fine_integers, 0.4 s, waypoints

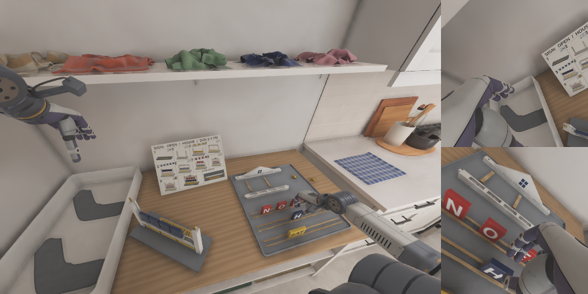R 372 -547 89, 0 0 -100, 99 -11 0, 24, tips 15 27 124, 24 66 125, 7 66 125, -10 40 66, -22 39 59. L 592 200 510, 0 0 -100, -100 0 0, 96, tips 15 12 123, 21 -106 124, 4 -106 125, -13 -107 122, -28 -104 102. Base. Head -22 35. Camera 132 -32 745, 76 -30 -57, -37 -93 0
37178,-54736,8875,23374,20929,-44,2433,1494,2696,12400,2388,6636,12513,653,6623,12494,-1011,3999,6573,-2156,3925,5949,59207,20040,51000,22218,-22196,2,9600,1507,1200,12308,2107,-10565,12424,400,-10619,12530,-1252,-10691,12154,-2812,-10438,10221,0,0,0,-3773,6119

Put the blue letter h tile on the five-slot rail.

37121,-54583,5806,23494,20853,78,1651,1494,3096,12400,2388,6236,12513,653,6223,12494,-1020,3975,6616,-2147,3953,5957,59181,20015,51015,22222,-22197,10,9600,1507,1200,12308,2107,-10565,12424,400,-10619,12530,-1252,-10691,12154,-2812,-10438,10221,1,8,1,-3767,6122
